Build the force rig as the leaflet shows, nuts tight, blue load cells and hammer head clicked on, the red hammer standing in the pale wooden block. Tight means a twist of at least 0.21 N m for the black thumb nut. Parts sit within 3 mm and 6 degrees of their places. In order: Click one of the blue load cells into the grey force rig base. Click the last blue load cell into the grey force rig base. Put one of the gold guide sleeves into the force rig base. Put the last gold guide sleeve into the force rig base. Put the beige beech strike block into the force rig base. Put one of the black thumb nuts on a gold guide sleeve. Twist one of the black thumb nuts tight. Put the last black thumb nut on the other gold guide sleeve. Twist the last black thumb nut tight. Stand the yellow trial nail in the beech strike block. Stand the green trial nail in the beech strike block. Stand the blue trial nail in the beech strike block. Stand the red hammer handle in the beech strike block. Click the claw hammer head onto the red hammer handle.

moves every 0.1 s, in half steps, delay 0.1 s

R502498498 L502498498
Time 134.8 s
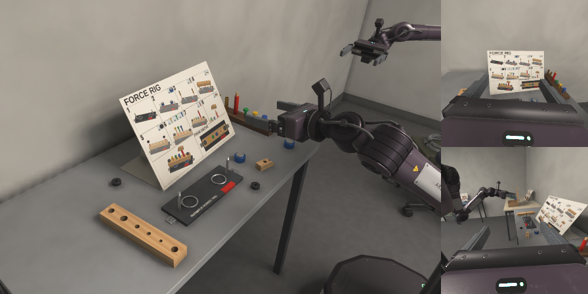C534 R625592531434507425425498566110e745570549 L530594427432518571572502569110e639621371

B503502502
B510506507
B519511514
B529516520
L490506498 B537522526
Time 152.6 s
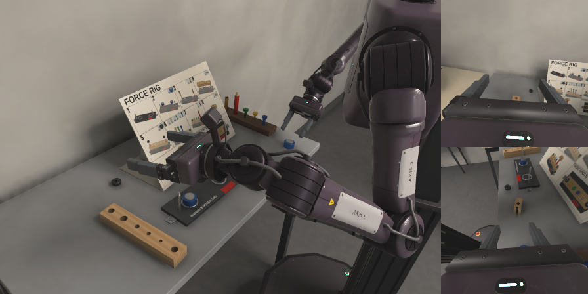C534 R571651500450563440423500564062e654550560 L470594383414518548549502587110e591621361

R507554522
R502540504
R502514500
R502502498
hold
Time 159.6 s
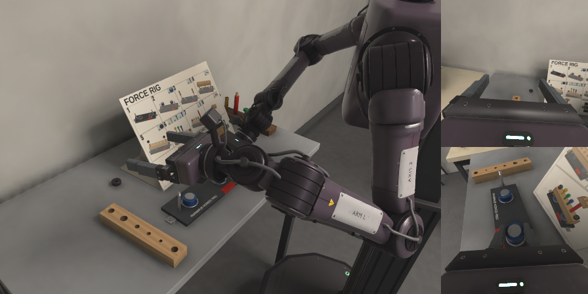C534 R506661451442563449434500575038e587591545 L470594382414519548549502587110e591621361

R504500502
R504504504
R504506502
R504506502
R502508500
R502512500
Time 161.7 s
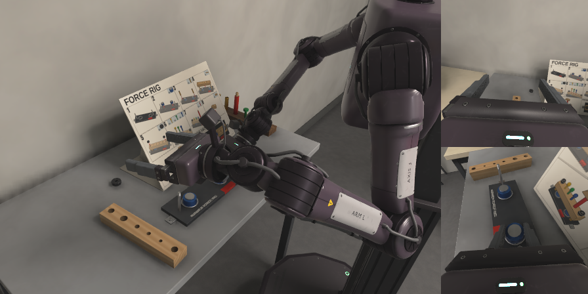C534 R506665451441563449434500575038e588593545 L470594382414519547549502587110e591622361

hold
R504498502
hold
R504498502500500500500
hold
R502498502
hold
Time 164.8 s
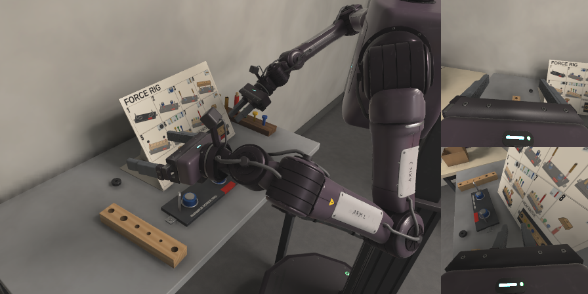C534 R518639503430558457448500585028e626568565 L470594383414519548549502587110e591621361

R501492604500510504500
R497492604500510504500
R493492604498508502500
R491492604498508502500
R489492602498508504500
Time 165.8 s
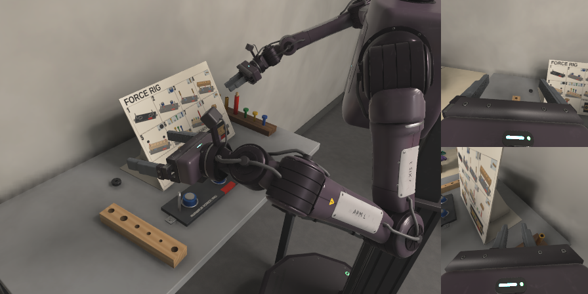C534 R515637558422553467462500592028e635561566 L470594383414519548549502587110e591621361

R498548534
R502546508
R500522500
R500506498
hold
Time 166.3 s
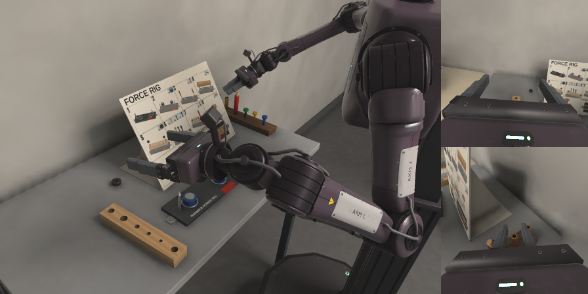C534 R513645568420552469464500593028e629565566 L470594383414519547549502587110e591622361

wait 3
R502498496
R502496494
hold
R500498498
hold
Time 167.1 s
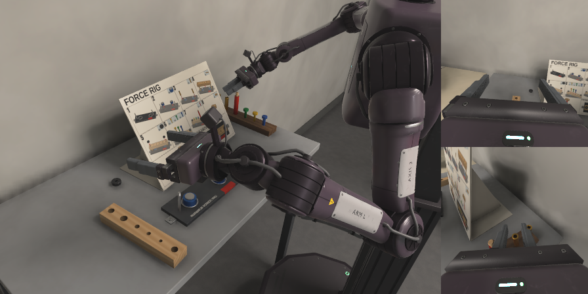C534 R513645568420552469464500593028e629565566 L470594383414519547549502587110e591622361

hold
R502514496
R502532494
R500540494
R500536498500500502500
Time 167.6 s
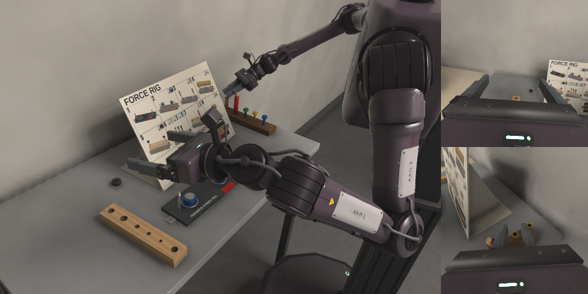C534 R513648568420552469464500593028e628567565 L470594383414519547549502587110e591622361

R502532498
R502526500
R502514498
hold
hold
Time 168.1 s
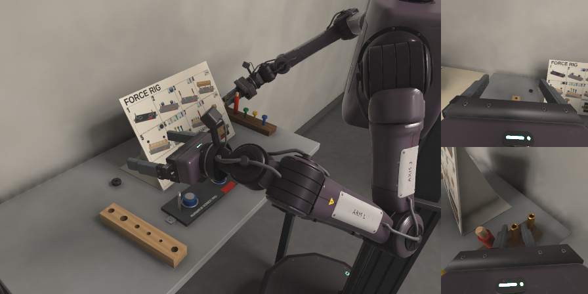C534 R513657567420551469464500593028e625571565 L470594383414519547549502587110e591622361

R500498498500500500472
hold
hold
R502498498
hold
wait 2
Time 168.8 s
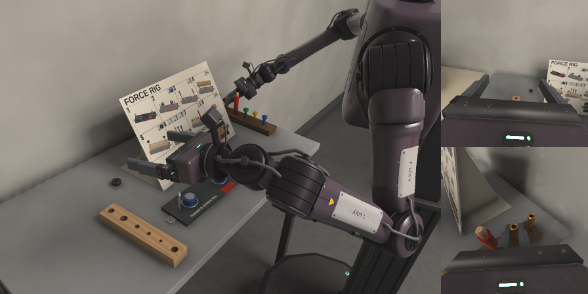C534 R513657567420551469464500593015e625571565 L470594383414519547549502587110e591622361

hold
R502472498
R502442496
R503418486
R505410470500498500500
R507422444
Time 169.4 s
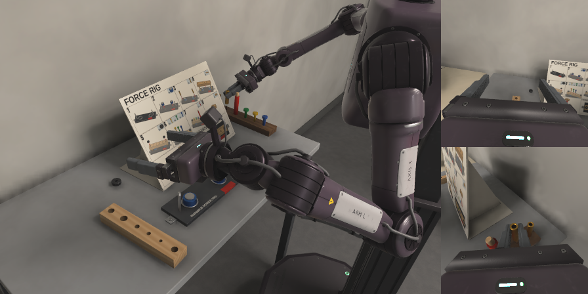C534 R513650567420552469464500593014e629566565 L470594383414519547549502587110e591622361

R510444420500496500500
R510468402
R513486396500496500500
R513494394
R513494394500496502500
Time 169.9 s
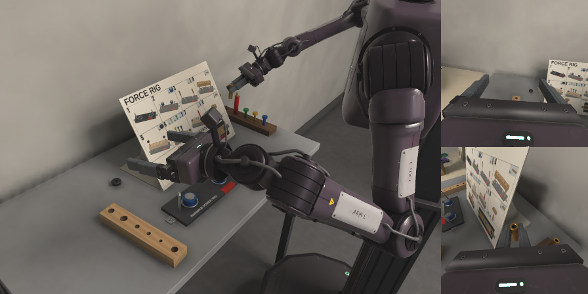C534 R516634545421552467462500592014e638560565 L470594383414519547549502587110e591622361

R515496395
R515496395498496500500
R511496394
R507496394500496500500e466516502
R505498394500496500500
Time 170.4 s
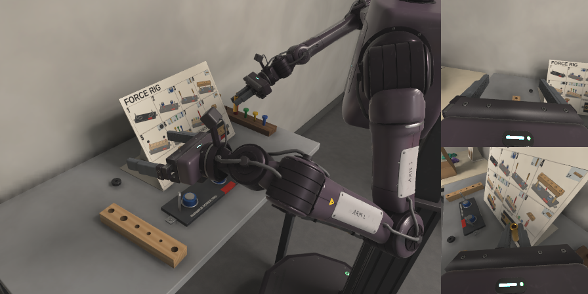C534 R519633516422551465459500591014e636562565 L470594383414519547549502587110e591622361

R499496394500496500500
R495496394500496500500
R491494395500496500500
R485496395500496500500
R477496397500496502500
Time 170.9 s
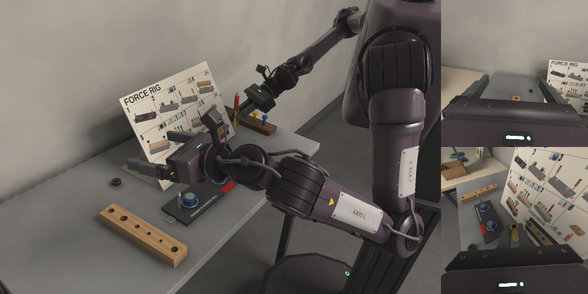C534 R518633487423552462456500590014e622571565 L470594383414519547549502587110e591621361

R471496401500496500500
R466496402500496500500e408542464
R460496406500496500500
R454496408
R448494412500496500500
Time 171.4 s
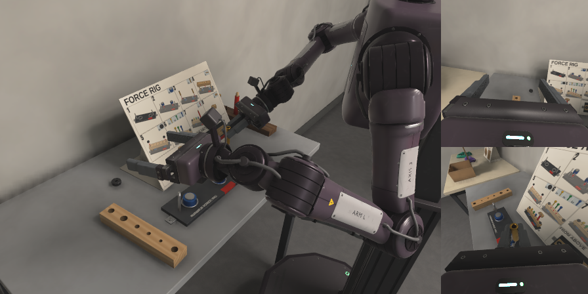C534 R510633462425552459453500588014e599584556 L470594383414519547549502587110e591622361

R444494415
R442494417
R442496419500498500500
R440494419500496502500
R440496421500496502500
